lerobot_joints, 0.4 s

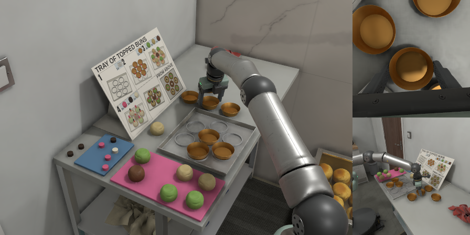R joints 37 68 -3 39 5 62 -9, 645 -473 28, 18 -11 -98, -51 -86 0, 78. Torso joints 470. Base. Camera -30 603 863, 50 -63 -59, -78 -62 0
{"j1.pos": 37.4, "j2.pos": 67.6, "j3.pos": -3.4, "j4.pos": 38.7, "j5.pos": 5.4, "j6.pos": 62.0, "j7.pos": -9.4, "grip.pos": 71, "t1.pos": 470.4, "forward.pos": 0.0, "left.pos": 0.0, "turn_left.pos": 0.0}

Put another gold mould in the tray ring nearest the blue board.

{"j1.pos": 35.0, "j2.pos": 56.6, "j3.pos": -2.8, "j4.pos": 55.2, "j5.pos": 5.0, "j6.pos": 56.5, "j7.pos": -10.5, "grip.pos": 65, "t1.pos": 470.4, "forward.pos": 0.0, "left.pos": 0.0, "turn_left.pos": 0.0}
